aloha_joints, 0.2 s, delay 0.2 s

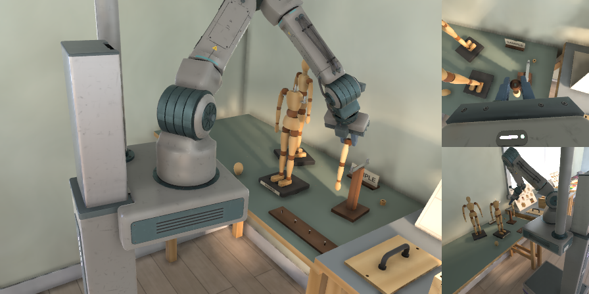R joints -38 43 -62 127 103 57 -121, 566 -17 253, 54 28 -79, 47 -88 0, 23. Torso joints 582. Base. Camera -262 -812 703, 41 81 -41, 90 -44 4
[-0.661, 0.747, -1.078, 2.211, 1.802, 0.986, -2.109, 0.21, 0.582, 0.000, 0.000, 0.000]

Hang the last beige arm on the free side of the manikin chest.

[-0.708, 0.684, -1.112, 2.147, 1.579, 1.093, -2.148, 0.13, 0.582, 0.000, 0.000, 0.000]
